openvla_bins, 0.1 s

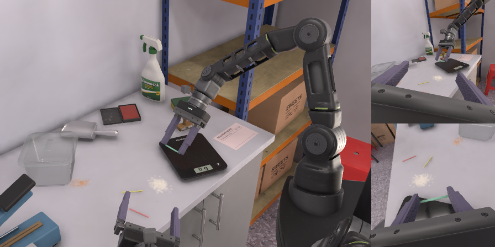R -40 72 1311, -50 86 -8, -75 -39 53, 64. L -82 195 949, 0 -49 87, 92 35 20, 110. Camera 861, 4 -83 -55

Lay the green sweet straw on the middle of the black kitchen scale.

144 127 135 129 130 130 147 128 128 128 128 128 128 255
